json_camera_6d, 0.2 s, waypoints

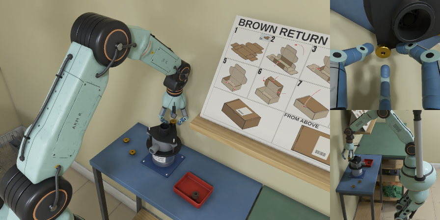R 32 36 1054, -2 69 72, -85 -40 35, 44, tips 0 -30 147, 26 15 147, -26 16 147. Base. Camera 834, 4 -80 -59
{"arm": {"position": [0.032, 0.036, 1.054], "rotation": [-0.531, 0.601, -0.598, -0.847, -0.396, 0.355], "gripper": 0.044, "thumb": [0.000, -0.030, 0.147], "index": [0.026, 0.015, 0.147], "middle": [-0.026, 0.016, 0.147]}, "base": [0.000, 0.000, 0.000]}

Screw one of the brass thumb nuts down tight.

{"arm": {"position": [0.023, 0.034, 1.057], "rotation": [-0.507, 0.628, -0.591, -0.862, -0.389, 0.326], "gripper": 0.044, "thumb": [0.000, -0.030, 0.147], "index": [0.026, 0.015, 0.147], "middle": [-0.027, 0.016, 0.147]}, "base": [0.000, 0.000, 0.000]}
